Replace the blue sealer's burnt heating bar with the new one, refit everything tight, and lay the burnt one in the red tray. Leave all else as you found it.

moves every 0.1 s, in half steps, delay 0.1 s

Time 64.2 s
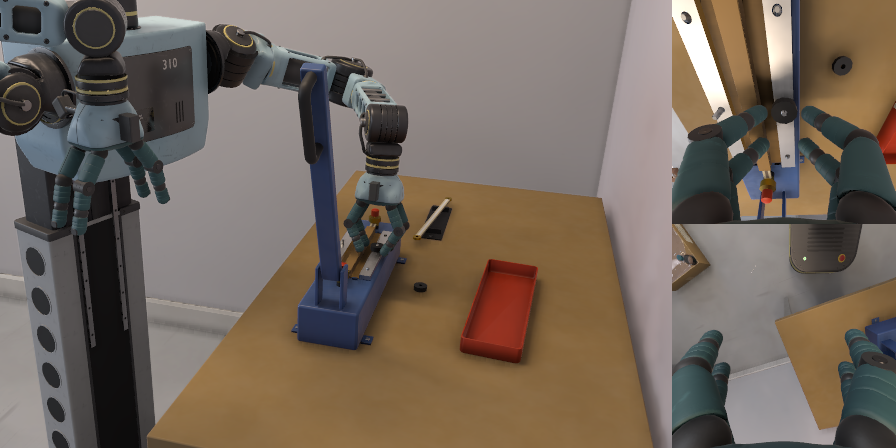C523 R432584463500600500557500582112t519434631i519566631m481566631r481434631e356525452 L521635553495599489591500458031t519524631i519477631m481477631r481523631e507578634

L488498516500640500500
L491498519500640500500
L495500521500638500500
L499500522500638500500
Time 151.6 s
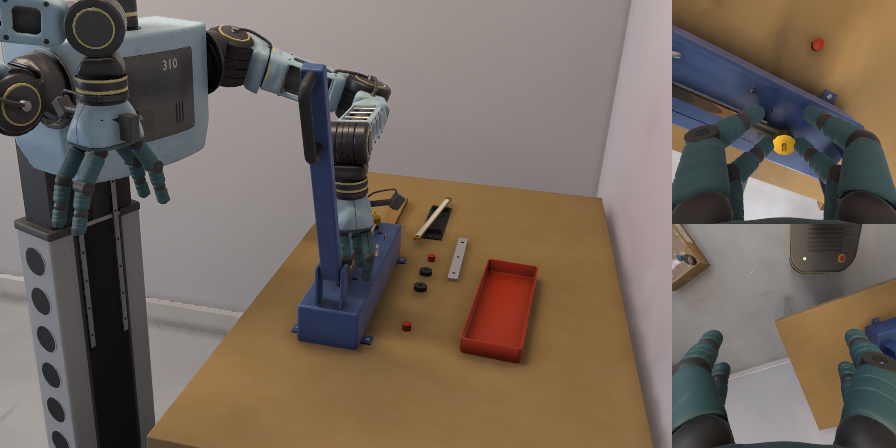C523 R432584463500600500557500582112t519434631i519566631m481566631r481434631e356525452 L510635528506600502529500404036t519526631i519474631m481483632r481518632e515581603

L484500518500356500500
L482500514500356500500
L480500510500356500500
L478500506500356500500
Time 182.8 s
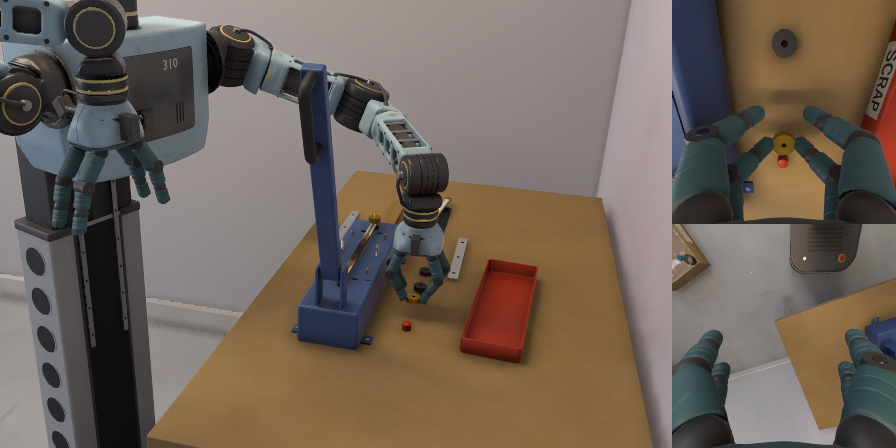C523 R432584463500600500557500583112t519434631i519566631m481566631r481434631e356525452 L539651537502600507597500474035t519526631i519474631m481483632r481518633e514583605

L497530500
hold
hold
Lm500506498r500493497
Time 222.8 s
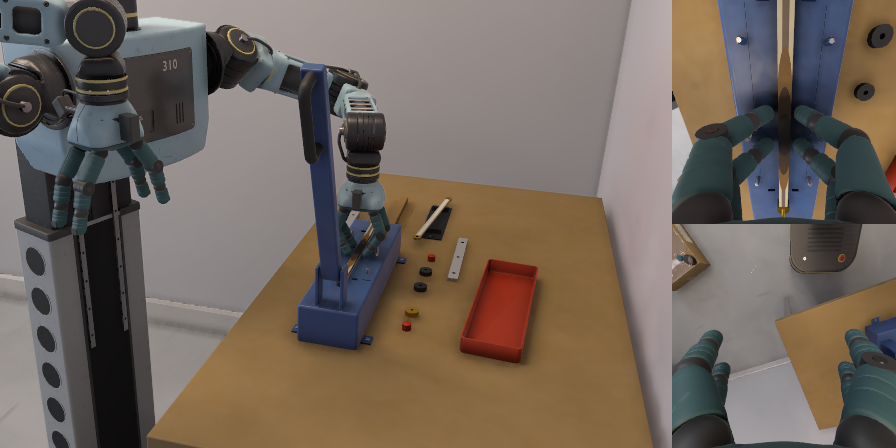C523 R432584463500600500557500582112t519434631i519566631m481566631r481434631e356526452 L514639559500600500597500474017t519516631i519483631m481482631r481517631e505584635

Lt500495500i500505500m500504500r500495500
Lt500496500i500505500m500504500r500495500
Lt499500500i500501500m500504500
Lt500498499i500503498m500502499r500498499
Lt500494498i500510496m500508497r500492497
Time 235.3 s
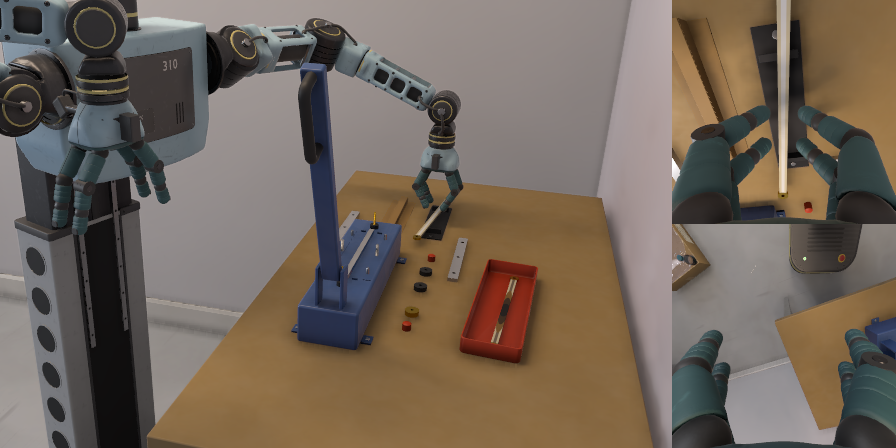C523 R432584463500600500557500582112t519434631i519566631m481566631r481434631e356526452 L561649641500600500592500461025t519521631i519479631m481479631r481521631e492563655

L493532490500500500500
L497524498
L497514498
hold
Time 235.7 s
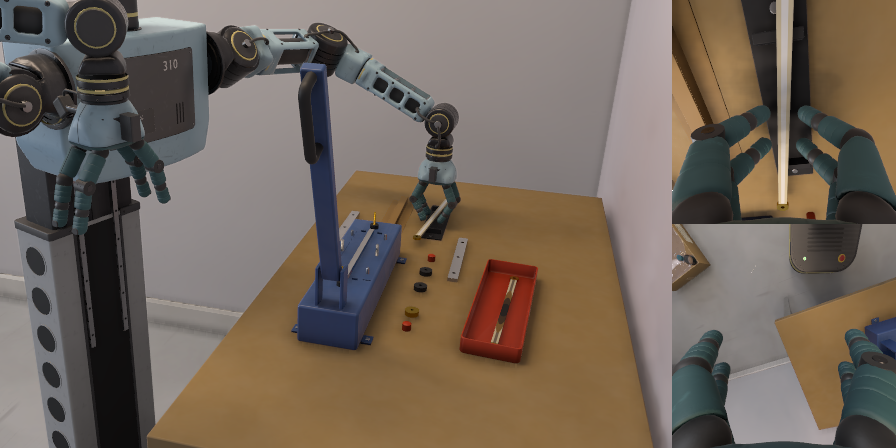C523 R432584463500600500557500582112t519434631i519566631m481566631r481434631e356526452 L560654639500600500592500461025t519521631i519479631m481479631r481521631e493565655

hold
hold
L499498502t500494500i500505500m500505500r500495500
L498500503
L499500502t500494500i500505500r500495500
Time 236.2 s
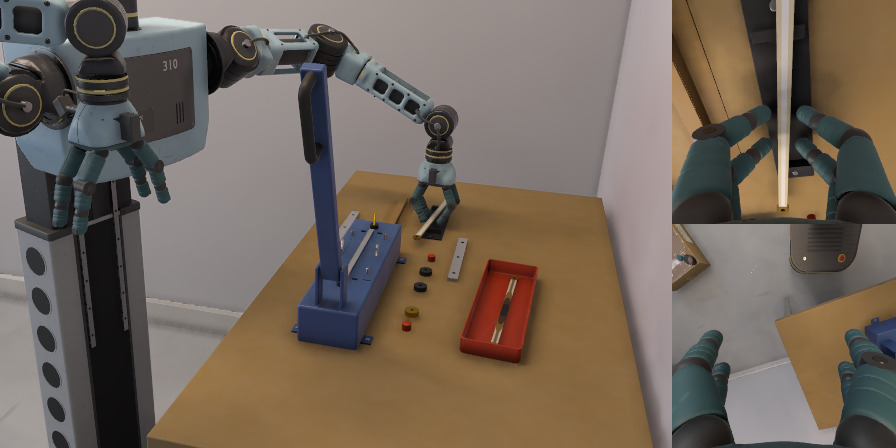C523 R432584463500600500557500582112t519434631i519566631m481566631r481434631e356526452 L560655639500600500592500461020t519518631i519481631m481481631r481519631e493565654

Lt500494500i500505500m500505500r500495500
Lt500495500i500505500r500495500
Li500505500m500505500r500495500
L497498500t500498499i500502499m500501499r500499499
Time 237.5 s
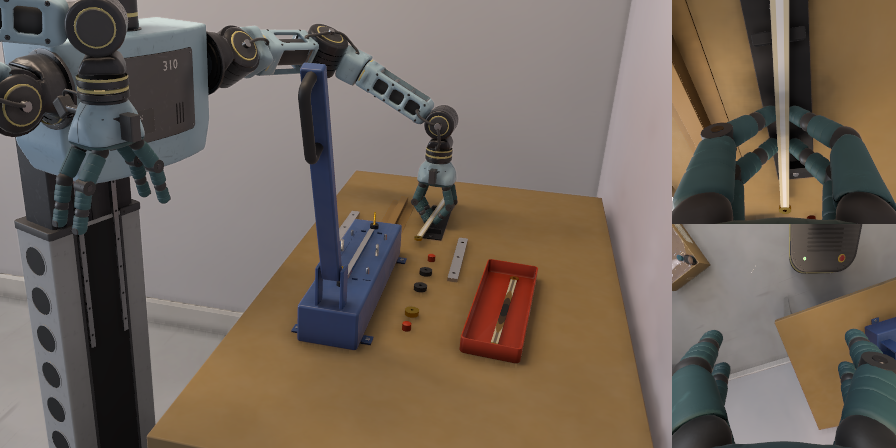C523 R432584463500600500557500582112t519434631i519566631m481566631r481434631e356526452 L560655639500600500592500461006t519510631i519487631m481488630r481511630e493566654

L497450500
L497428498
L494406491
L489396482
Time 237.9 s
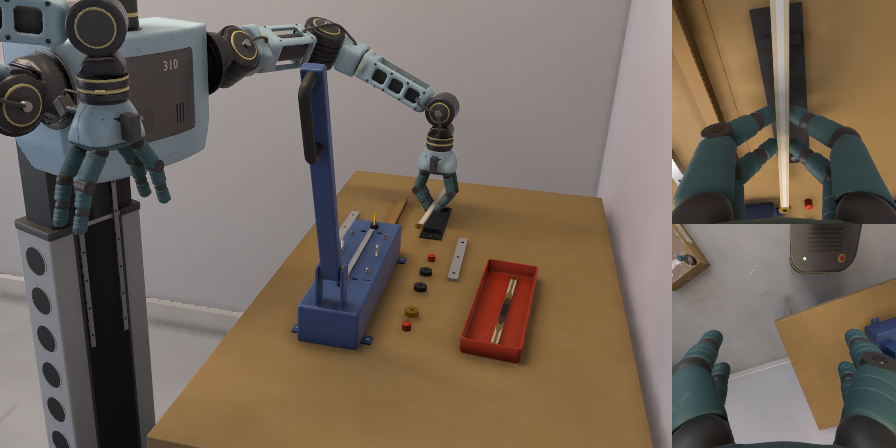C523 R432584463500600500557500582112t519434631i519566631m481566631r481434631e356526452 L560646639500600500592500462006t519510631i519487631m481488630r481511630e492562656

L477398463499498502500
L466410445
L454434424499496502500
L445456410
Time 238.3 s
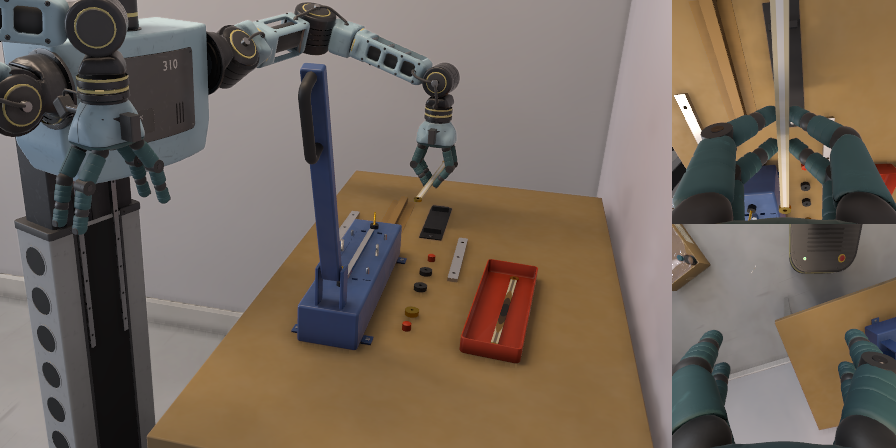C523 R432584463500600500557500582112t519434631i519566631m481566631r481434631e356525452 L556629633500600500593499462006t519510631i519487631m481488630r481511630e487554658

L440478399499496502500
L436490394499496502500e503508500
L436496391497496500500e511520495
L436498391497496500500
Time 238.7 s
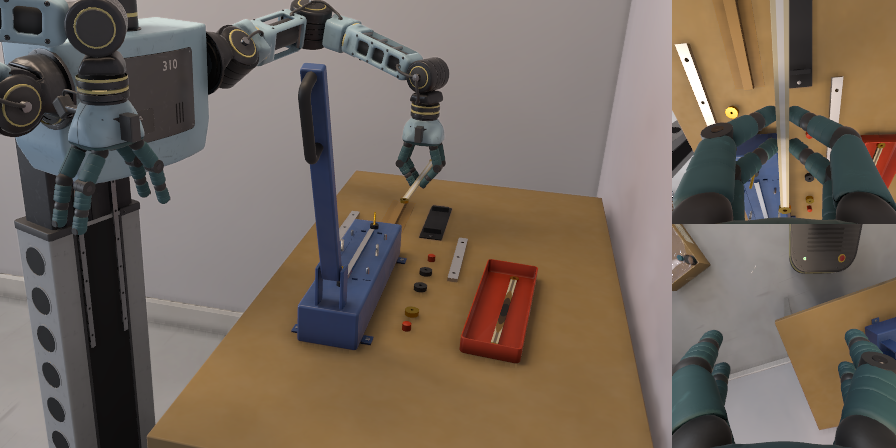C523 R432584463500600500557500582112t519434631i519566631m481566631r481434631e356525452 L547625615500600500594500465006t519510631i519487631m481488630r481511630e486552659

L436500391496496502500
L434500390
L434500390498496503500
L435500393499496502500
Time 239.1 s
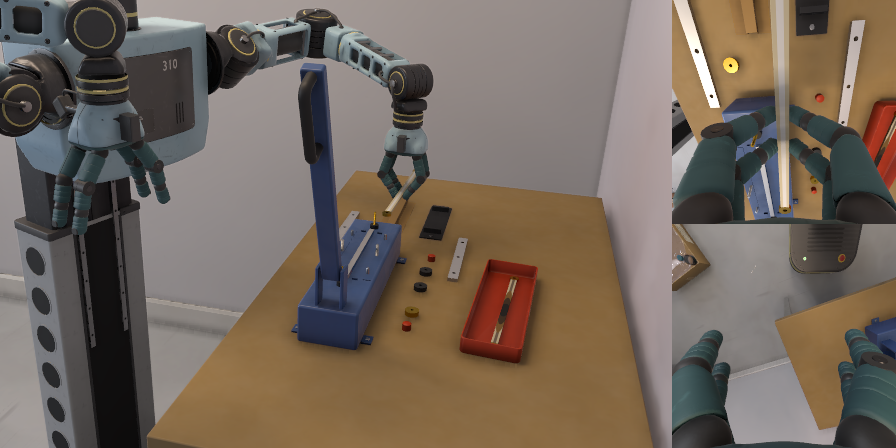C523 R432584463500600500557500582112t519434631i519566631m481566631r481434631e356525452 L536625596500600499594500467006t519510631i519487631m481488630r481511630e489557657

L436500394497496500500
L436500394497496500500
L436500394497496500500
L438502395497496500500
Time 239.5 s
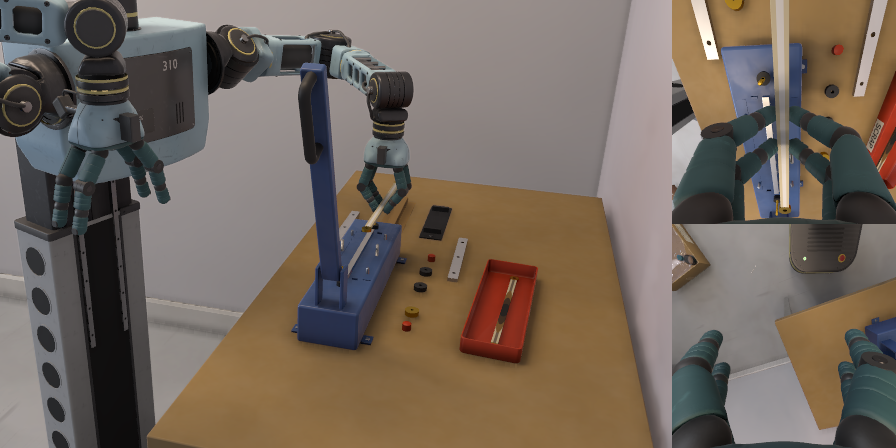C523 R432584463500600500557500582112t519434631i519566631m481566631r481434631e356525452 L525626577500600498595500469006t519510631i519487631m481488630r481511630e497567651

L444514407
L454524424499496502500
L469530450
L482528474
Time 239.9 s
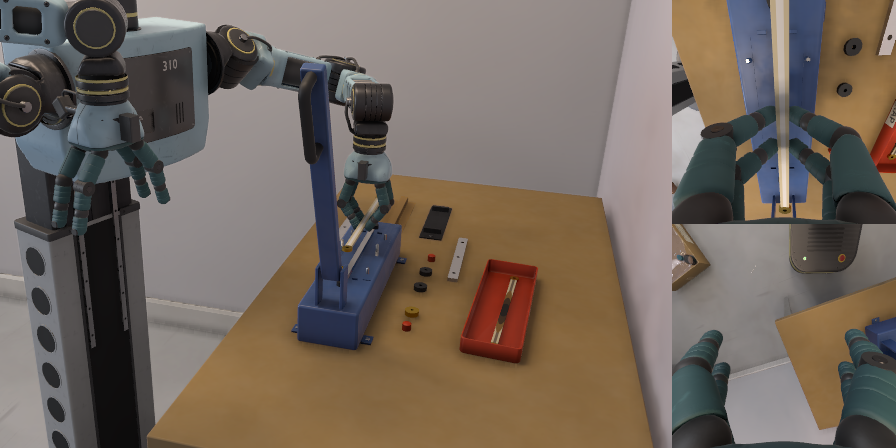C523 R432584463500600500557500582112t519434631i519566631m481566631r481434631e356526452 L516628561499600498596500471006t519510631i519487631m481488630r481511630e504579639

hold
L497508500
hold
hold
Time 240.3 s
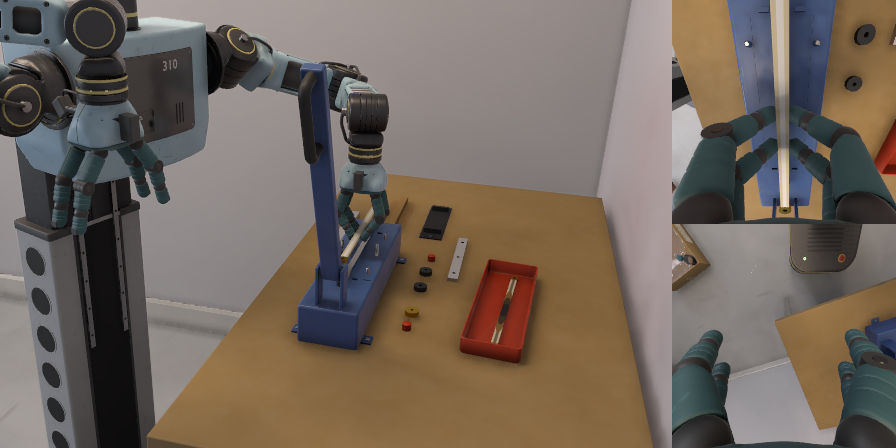C523 R432584463500600500557500583112t519434631i519566631m481566631r481434631e356526452 L515631559499600497596500472006t519510631i519487631m481488630r481511630e505582636

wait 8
L499502502
L499506502
L499508502
L499510502
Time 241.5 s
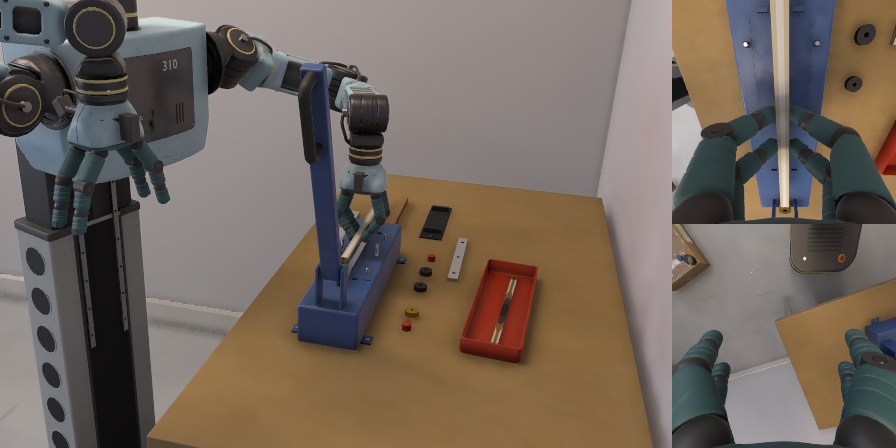C523 R432584463500600500557500582112t519434631i519566631m481566631r481434631e356526452 L515632559499600497596500472006t519510631i519487631m481488630r481511630e505583636

L499510502
L499512502
L497512500
L499498502
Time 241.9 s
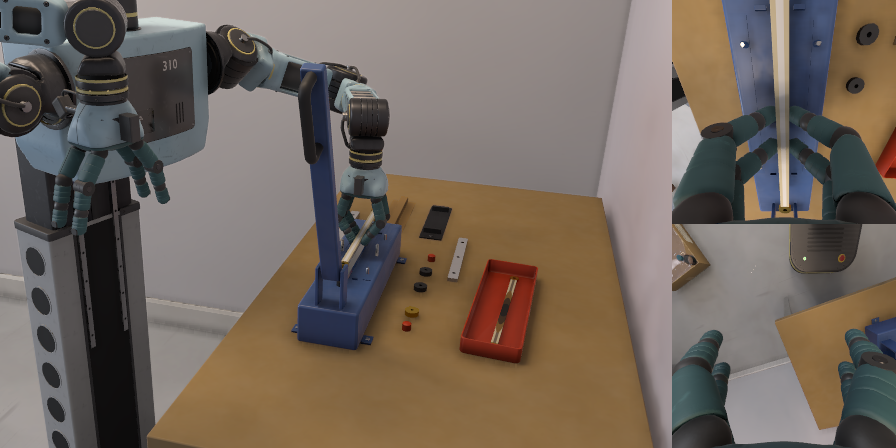C523 R432584463500600500557500582112t519434631i519566631m481566631r481434631e356526452 L515634559499600497596500472006t519509630i519488630m481488630r481511630e504583636

hold
hold
hold
hold
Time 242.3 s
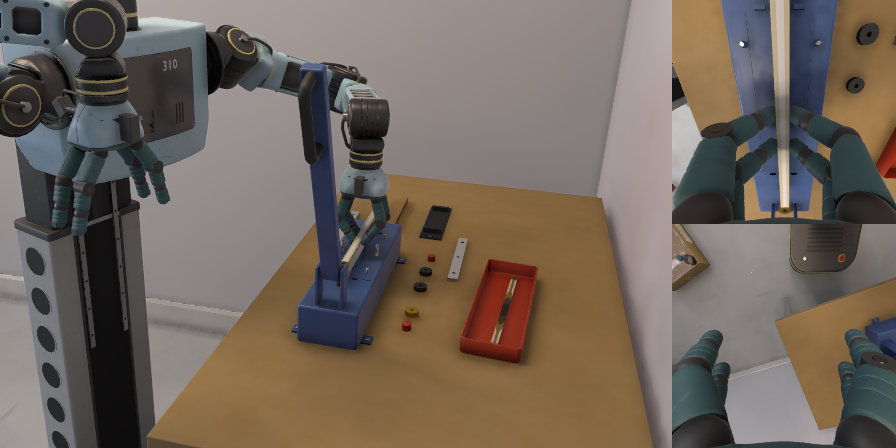C523 R432584463500600500557500582112t519434631i519566631m481566631r481434631e356526452 L515634559499600497596500472005t519509630i519488630m481488630r481511630e504583636

hold
L497496500
L497494500
L497492500
hold
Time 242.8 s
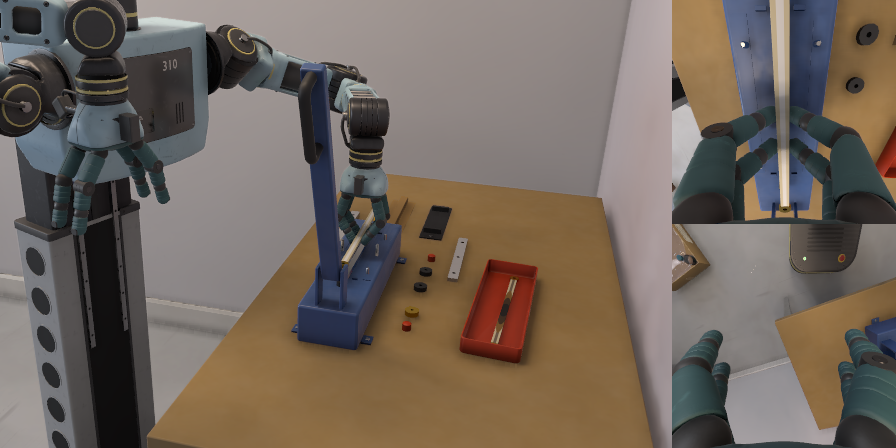C523 R432584463500600500557500582112t519434631i519566631m481566631r481434631e356526452 L515633559499600497596500472005t519509630i519488630m481488630r481511630e504583636

L499494502
L499492502
L499492502
L499492502
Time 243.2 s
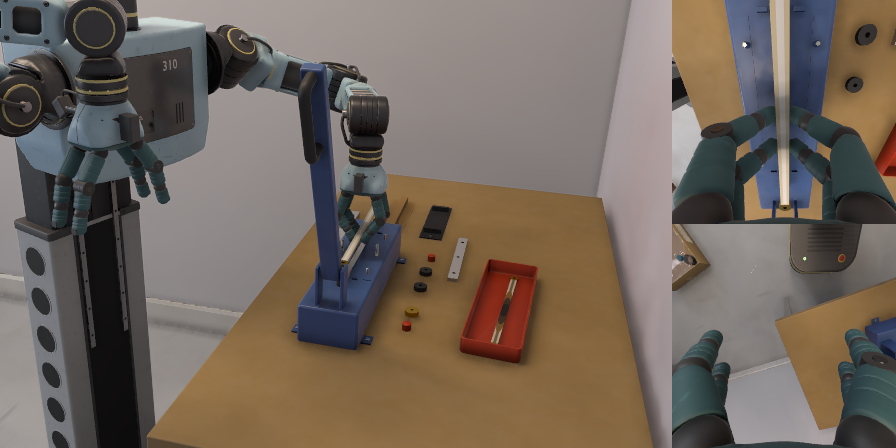C523 R432584463500600500557500582112t519434631i519566631m481566631r481434631e356526452 L515632559499600497596500472005t519509630i519488630m481488630r481511630e504583636

hold
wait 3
L497498500
L496500499500502500500
L496504499
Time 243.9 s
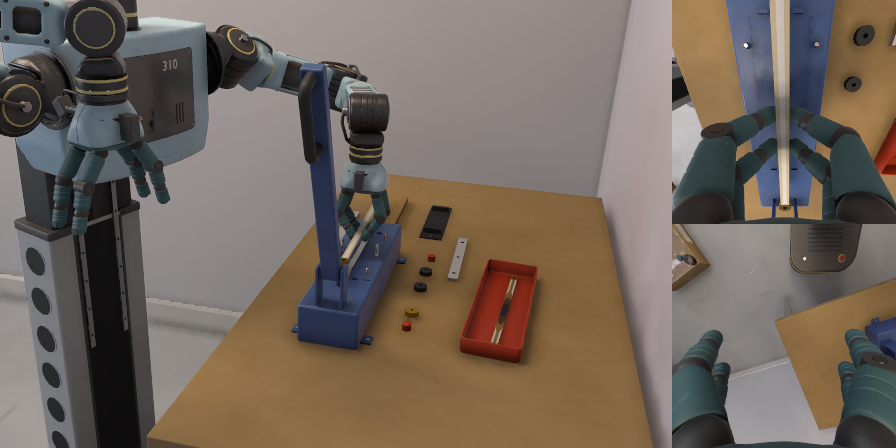C523 R432584463500600500557500582112t519434631i519566631m481566631r481434631e356526452 L515631559499600497596500472005t519509630i519488630m481488630r481511630e505582636

L497508500
L499510502
L499512502
L499512502
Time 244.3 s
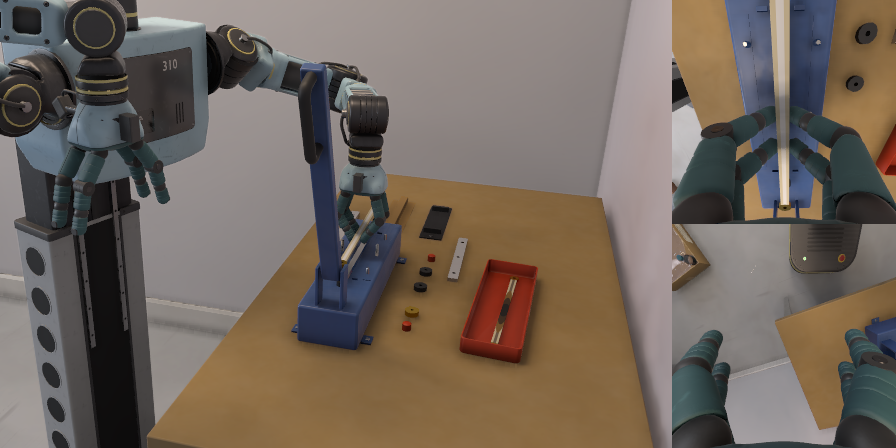C523 R432584463500600500557500582112t519434631i519566631m481566631r481434631e356526452 L515633559499600497596500471005t519509630i519488630m481488630r481511630e504583636

L497512500
L497512500
L497512500
L499512502
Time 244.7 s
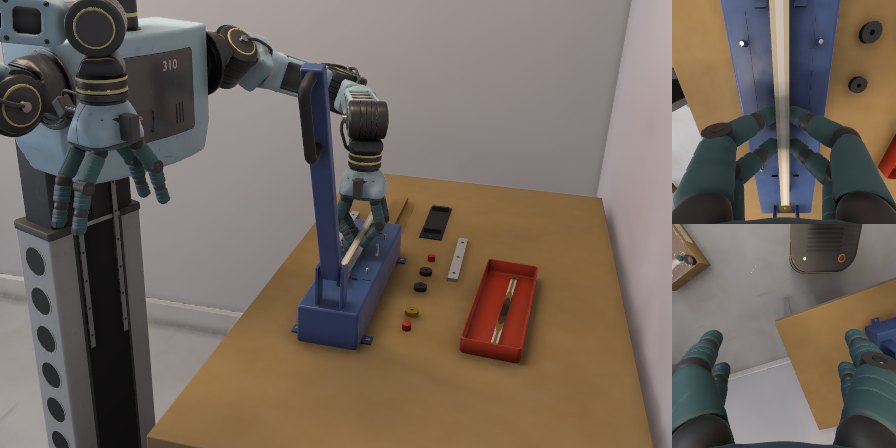C523 R432584463500600500557500582112t519434631i519566631m481566631r481434631e356526452 L515635559499600497596500471005t519509630i519488630m481488630r481511630e504583636

L499512502t500492497i500516493m500514494r500487494
L499512502
L499512502
L499512502
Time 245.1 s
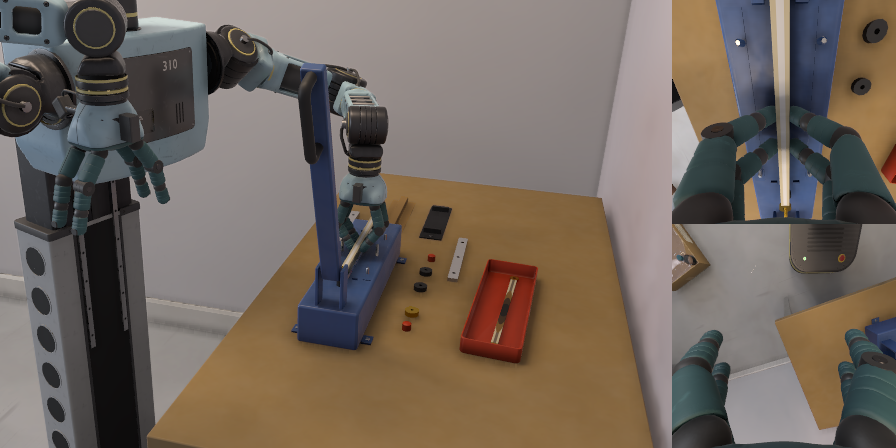C523 R432584463500600500557500582112t519434631i519566631m481566631r481434631e356526452 L515637559499600497596500471005t519509630i519488630m481489630r481511630e504584636

L499512502
L499512502
L499512502
hold
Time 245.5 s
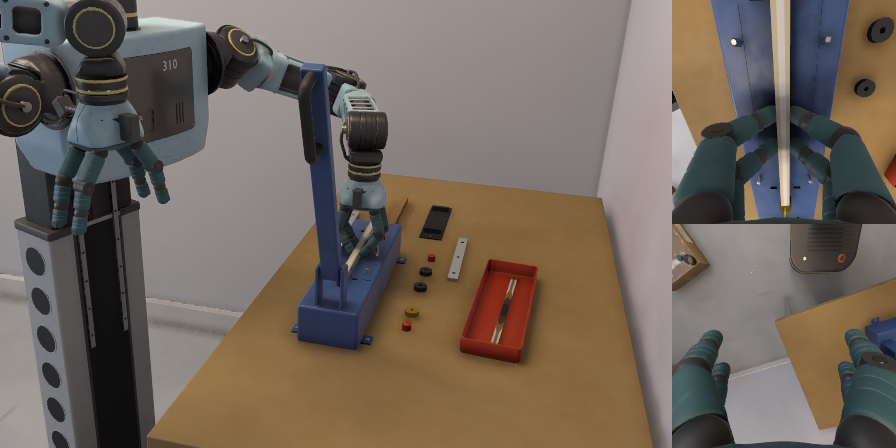C523 R432584463500600500557500582112t519434631i519566631m481566631r481434631e356526452 L515640559499600497596500471005t519510630i519488630m481489630r481511630e504585636

L499498502
hold
hold
hold
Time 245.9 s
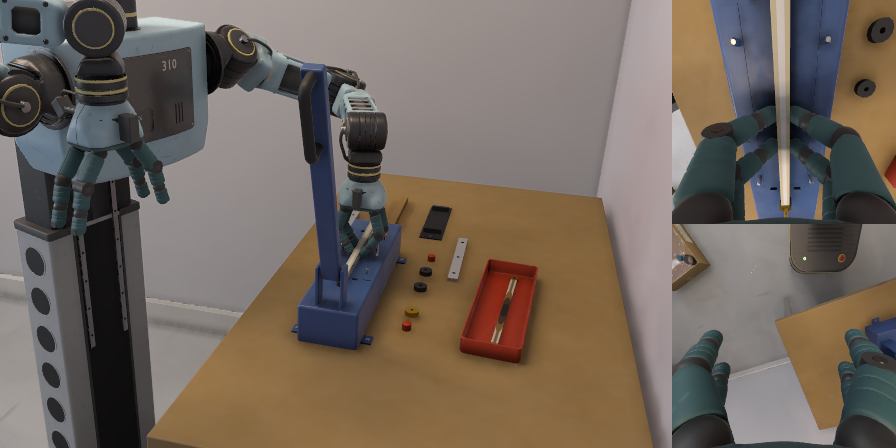C523 R432584463500600500557500582112t519434631i519566631m481566631r481434631e356526452 L515640559499600498596500471005t519510630i519488630m481489630r481511630e504585636

hold
hold
L499492502
L499484502
L499478502
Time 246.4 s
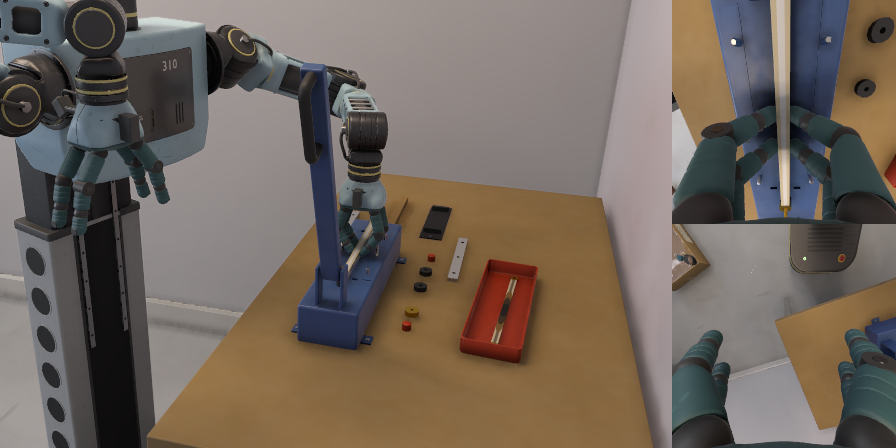C523 R432584463500600500557500582112t519434631i519566631m481566631r481434631e356526452 L515639559499600497596500471005t519510631i519488630m481489630r481511630e504585636

L499476502
L497476500
L497476500
L499476502
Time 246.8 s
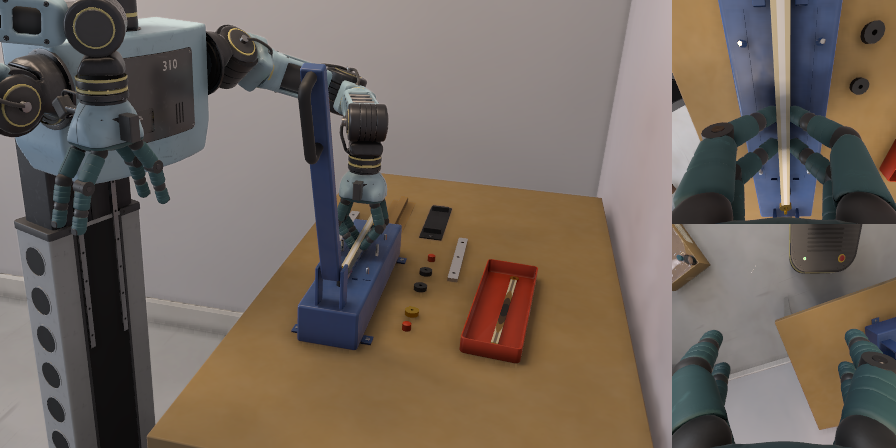C523 R432584463500600500557500582112t519434631i519566631m481566631r481434631e356526452 L515635559499600497596500471005t519510631i519489630m481489630r481511630e504584636

L499478502
L499484502
hold
hold
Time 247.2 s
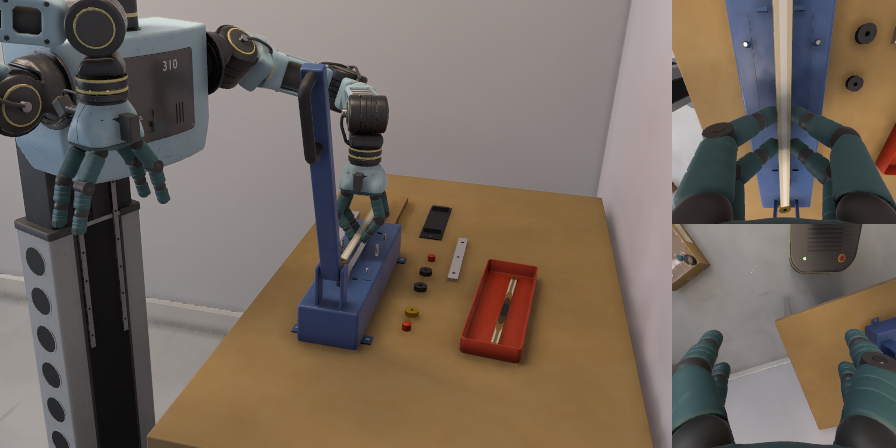C523 R432584463500600500557500582112t519434631i519566631m481566631r481434631e356526452 L515632559499600497596500471004t519510631i519489630m481489630r481511630e505583636

hold
hold
L497498500498498499500
L496500499498496499500t500490496i500513494r500486494
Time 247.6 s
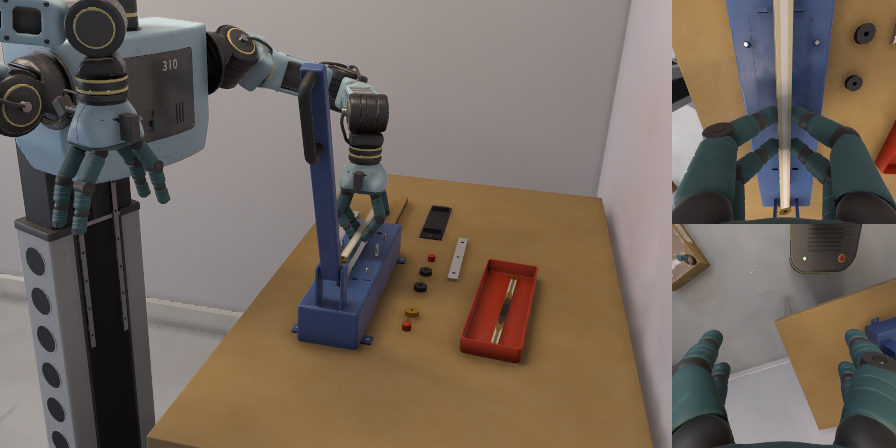C523 R432584463500600500557500582112t519434631i519566631m481566631r481434631e356526452 L515632559499600497596500471004t519510631i519490630m481489630r481511630e505583636

L496504499
L497508500m500510496
L498510499i500508497r500492497
L500512500
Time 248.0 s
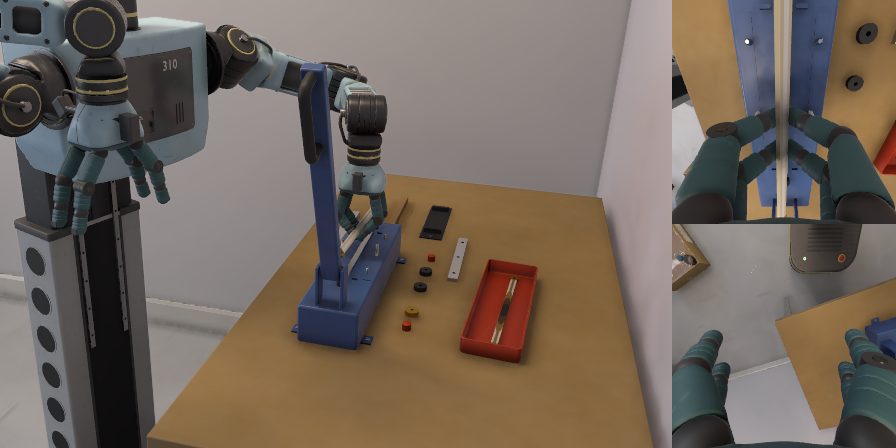C523 R432584463500600500557500582112t519434631i519566631m481566631r481434631e356526452 L514632559499600497596500473000t519505629i519495628m481495627r481505628e504583636

L499512502m500506498r500493497
L499512502t500495498i500507497m500505498r500494497
L497512500t500496499i500505498
L497512500m500504498r500496498
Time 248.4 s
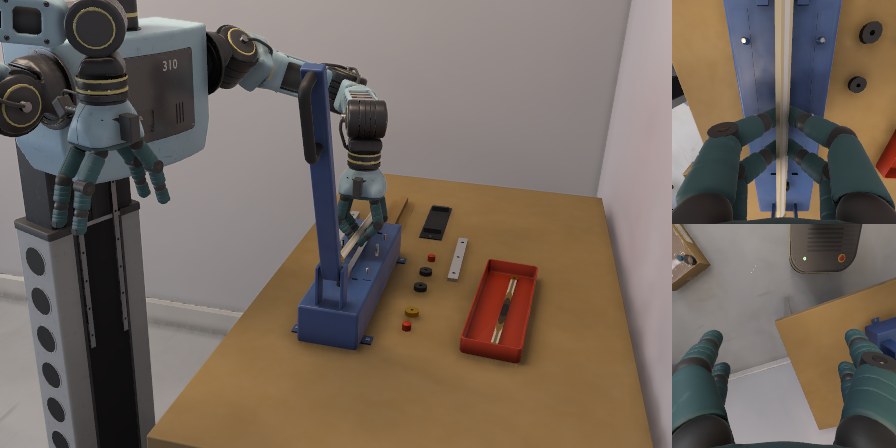C523 R432584463500600500557500582112t519434631i519566631m481566631r481434631e356526452 L514635559499600497596500473000t519505629i519495628m481495628r481505629e504583636

L497512500t500497499i500504499m500503499
L499512502t500498499i500503499m500502499r500498499
L499512502t500497499m500502500
L499512502t500504501i500496502m500497502r500504502
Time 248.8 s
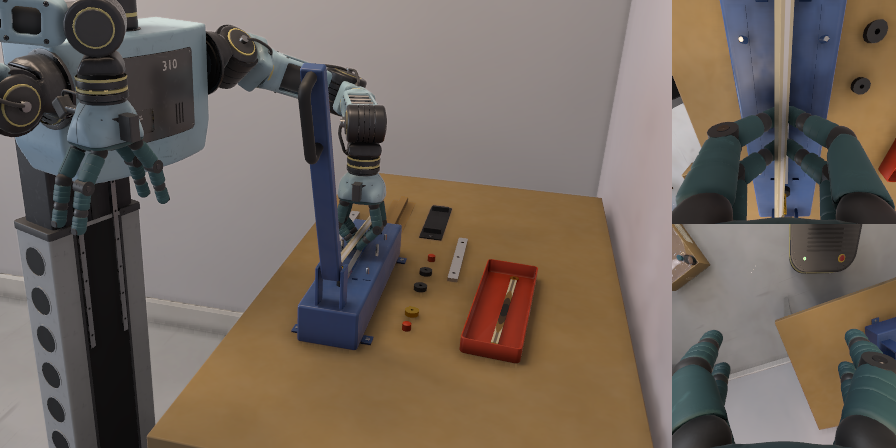C523 R432584463500600500557500582112t519434631i519566631m481566631r481434631e356526452 L514637559499600497596500473000t519506630i519494629m481494628r481506629e504584636

L499512502m500497502r500503502
L499510502r500503502
hold
Lt500502501i500498502
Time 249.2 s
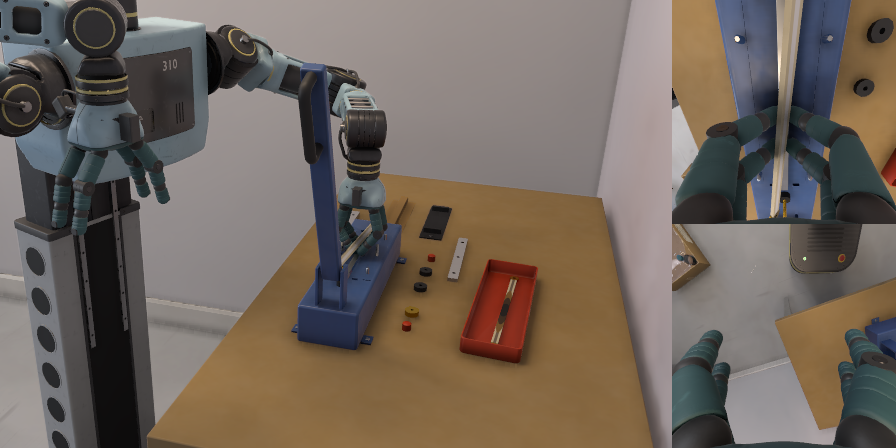C523 R432584463500600500557500582112t519434631i519566631m481566631r481434631e356526452 L514639559499600497596500473000t519508630i519492630m481491630r481509630e504585636

L499500502i500497502
hold
Li500496502r500501501
hold
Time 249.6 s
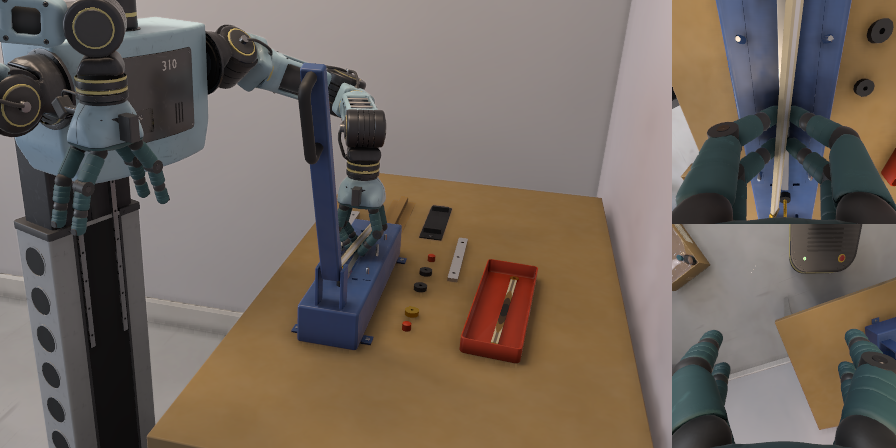C523 R432584463500600500557500582112t519434631i519566631m481566631r481434631e356526452 L514639559500600497596500473001t519509631i519492630m481491631r481509631e504585636

hold
L499494502t500501501i500496502
L499488502
L500482500i500498501
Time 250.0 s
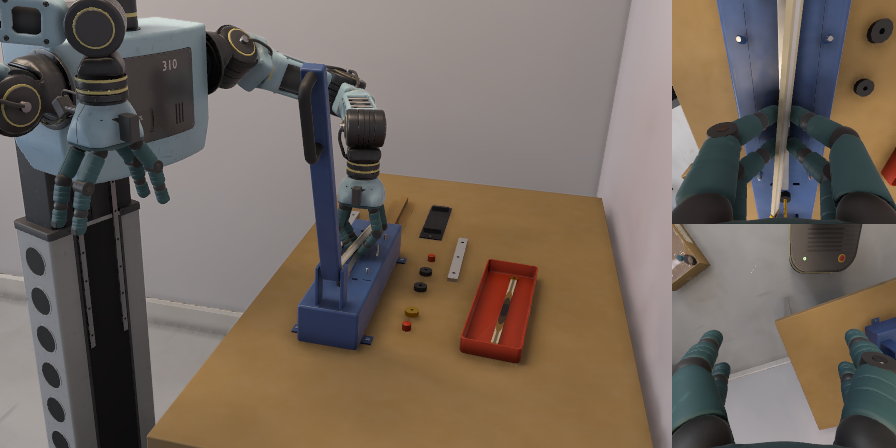C523 R432584463500600500557500582112t519434631i519566631m481566631r481434631e356526452 L514638559499600497596500473005t519510632i519489632m481491631r481510631e504585636

L500478500i500501499
L499478502t500499499
L499480502
L499480502i500501499
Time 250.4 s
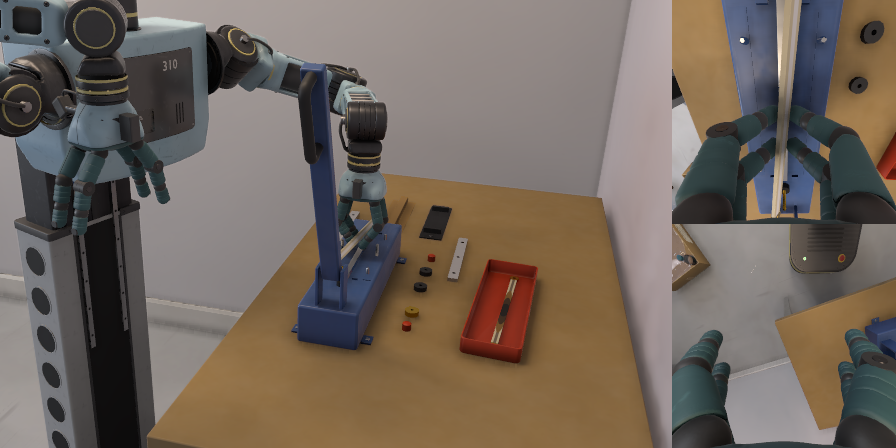C523 R432584463500600500557500582112t519434631i519566631m481566631r481434631e356526452 L514635559499600497596500473004t519510631i519490632m481491631r481510632e504584636

L499480502
hold
L497492500
hold
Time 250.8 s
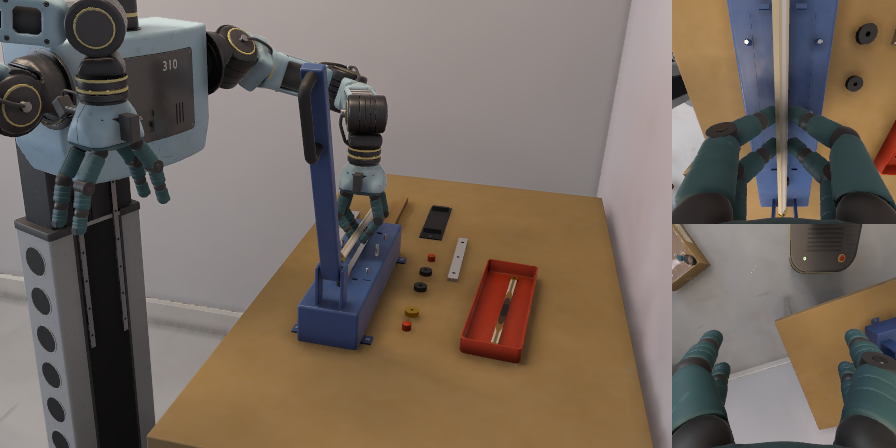C523 R432584463500600500557500582112t519434631i519566631m481566631r481434631e356526452 L514632559499600497596500473003t519510631i519490631m481491631r481510632e504583636

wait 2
L500500503
L504500505
L505502506500498500500
L504504505
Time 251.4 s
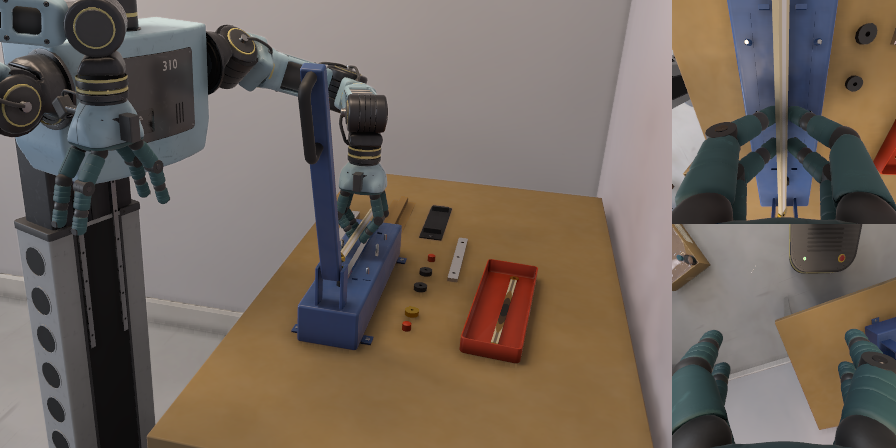C523 R432584463500600500557500582112t519434631i519566631m481566631r481434631e356526452 L515632559499600497596500473003t519510631i519490631m481491631r481510632e504583636

L500508503
L499510502
L499510502
L499510502
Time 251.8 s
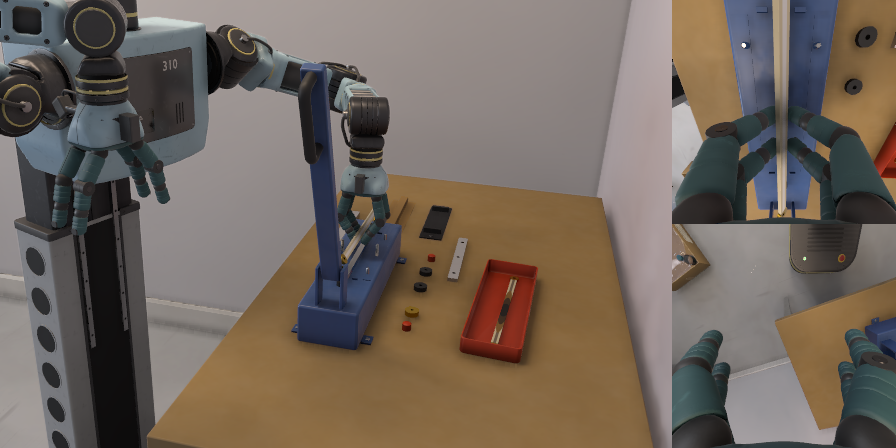C523 R432584463500600500557500582112t519434631i519566631m481566631r481434631e356526452 L515633559499600497596500474003t519510631i519490631m481491631r481510632e504583637

L499512502
L497512500
L497512500
L497510500
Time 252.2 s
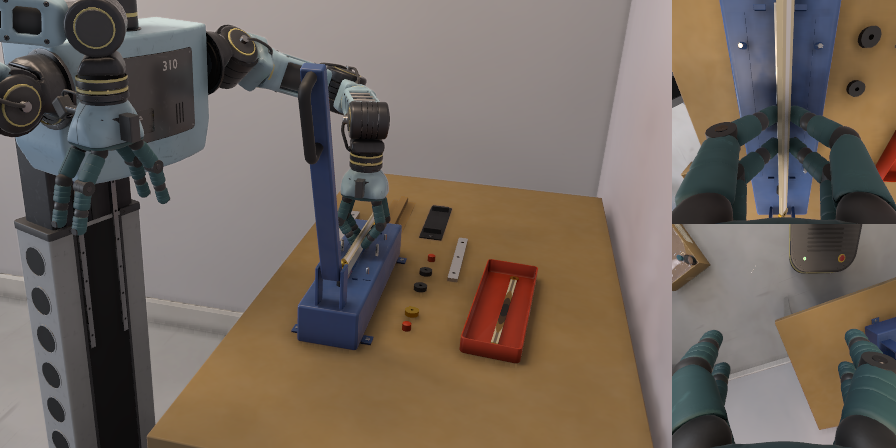C523 R432584463500600500557500582112t519434631i519566631m481566631r481434631e356526452 L515635559499600497596500474003t519510631i519490631m481490631r481510632e504583637

L499510502
L499510502r500499499
L499512502
L497512500
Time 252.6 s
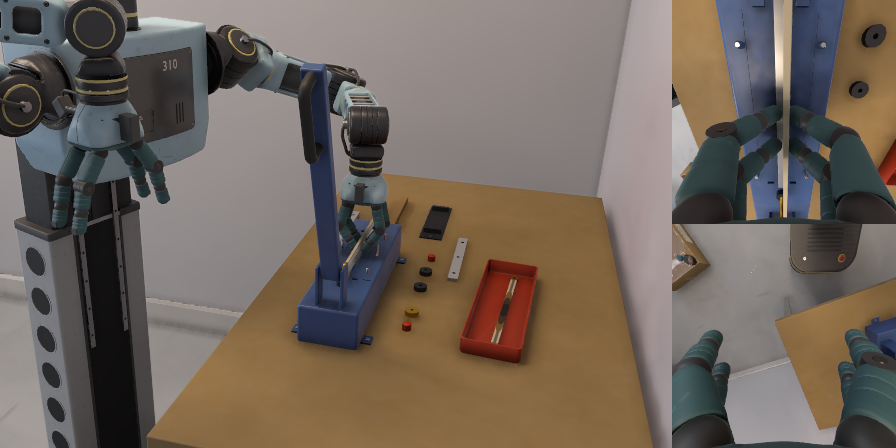C523 R432584463500600500557500582112t519434631i519566631m481566631r481434631e356526452 L515637559499600497596500474003t519510631i519490631m481490631r481510632e504584637

L497510500
L499498502i500499501
hold
Li500498502
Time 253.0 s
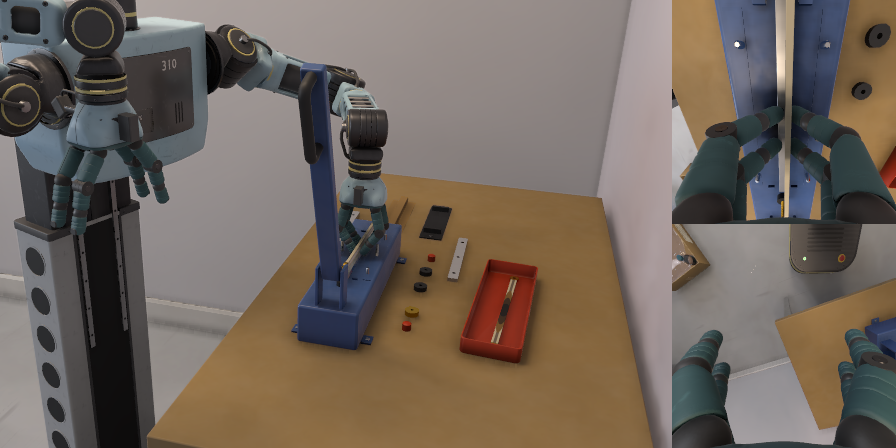C523 R432584463500600500557500583112t519434631i519566631m481566631r481434631e356526452 L515638559499600497596500474002t519510631i519492630m481491631r481510631e504584637

hold
hold
hold
L500494500
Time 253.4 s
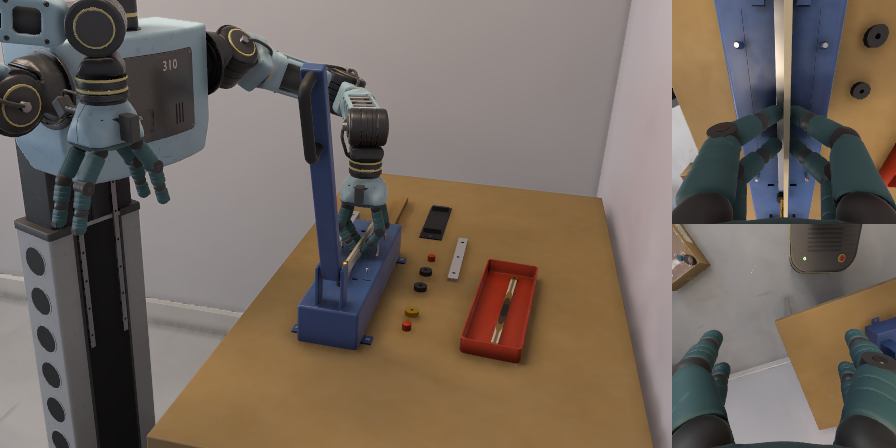C523 R432584463500600500557500582112t519434631i519566631m481566631r481434631e356526452 L515638559499600497596500474003t519510631i519491631m481491631r481510631e503584637

L500488500i500498501
L498484499
L497482500i500500499
L496482502i500501499
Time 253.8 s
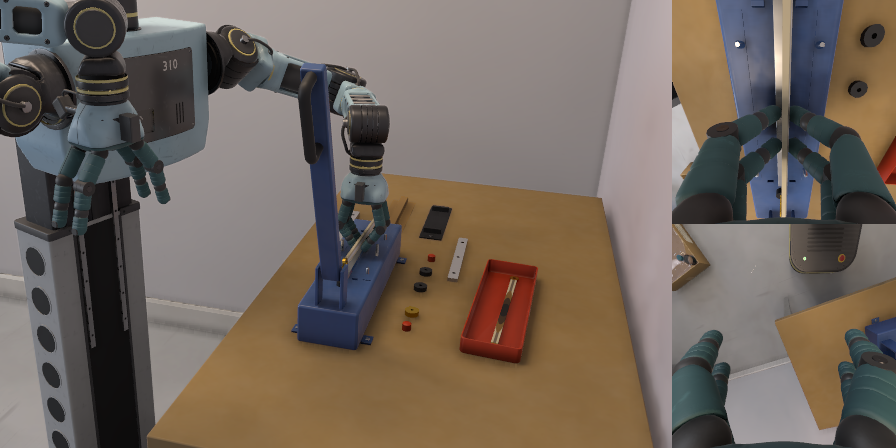C523 R432584463500600500557500582112t519434631i519566631m481566631r481434631e356526452 L515636559499600497596500474004t519510631i519490632m481491631r481510631e504584637

L499480502
L499480502
L499482502
L499488502
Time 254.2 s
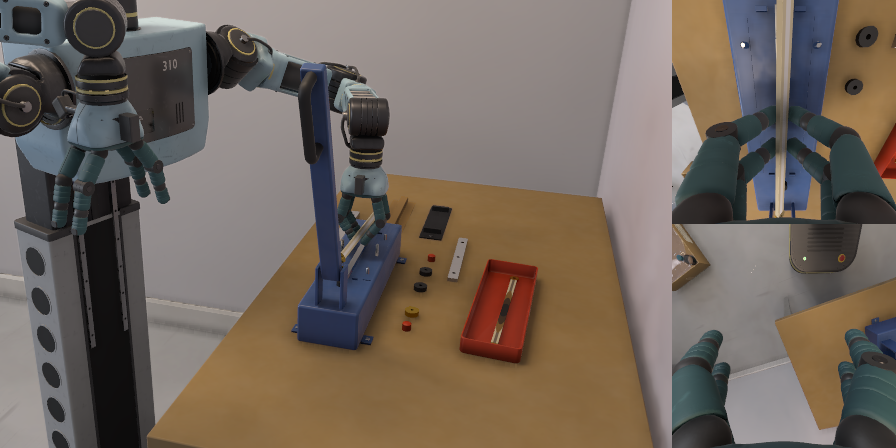C523 R432584463500600500557500582112t519434631i519566631m481566631r481434631e356526452 L515633559499600497596500473003t519510631i519490631m481490631r481510631e504583637

hold
hold
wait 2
L496498495500498500500
L496498492
